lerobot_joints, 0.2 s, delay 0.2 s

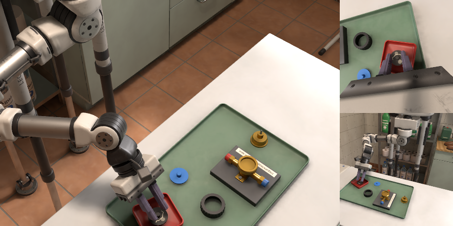R joints 95 82 -90 129 -117 64 36, 697 -187 43, 61 1 -80, 2 -100 0, 26. Torso joints 602. Camera 1067 -566 1010, -43 48 -76, 74 67 1
{"j1.pos": 95.2, "j2.pos": 82.1, "j3.pos": -89.8, "j4.pos": 128.9, "j5.pos": -117.2, "j6.pos": 63.9, "j7.pos": 36.4, "grip.pos": 24, "t1.pos": 602.4}

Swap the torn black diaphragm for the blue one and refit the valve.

{"j1.pos": 92.4, "j2.pos": 84.3, "j3.pos": -86.5, "j4.pos": 135.7, "j5.pos": -113.5, "j6.pos": 66.9, "j7.pos": 38.4, "grip.pos": 49, "t1.pos": 602.3}
